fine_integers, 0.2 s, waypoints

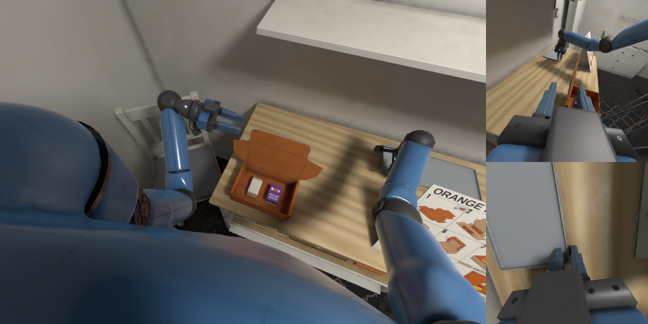R 662 -424 31, 6 -24 -97, -100 -3 -6, 18. L 475 196 274, 19 -95 -24, -98 -20 2, 40. Base. Camera 93 24 767, 45 18 -87, 37 -93 0
66184,-42376,3142,21447,-20871,3237,1784,47501,19611,27394,15576,-12532,11938,4047,0,0,0

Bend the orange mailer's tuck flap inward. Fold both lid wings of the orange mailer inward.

64596,-40204,5528,23051,-19561,3681,3583,47423,19647,27425,15570,-12534,11946,4047,0,-4,-1
